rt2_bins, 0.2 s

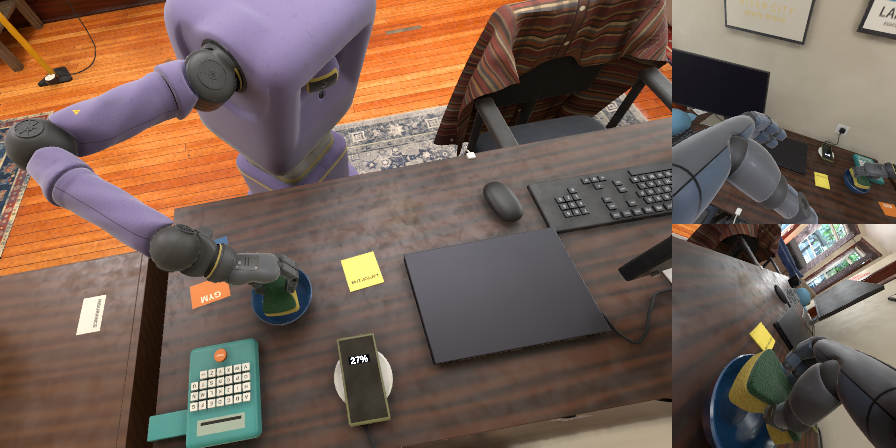R 472 -497 95, 29 -10 -95, 68 73 13, 35, tips 16 14 106, 26 64 107, 7 64 107. L 496 39 453, -20 -75 -64, -98 21 6, 83, tips 17 11 104, 26 -92 107, 7 -92 107. Camera 737 -581 713, -35 36 -87, 81 58 -9

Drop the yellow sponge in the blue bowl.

0 128 128 122 128 128 128 194 128 128 128 128 128 128 128 128 128 128 128 128 128 128 128 0 128 128 128 128 128 128 128 128 128
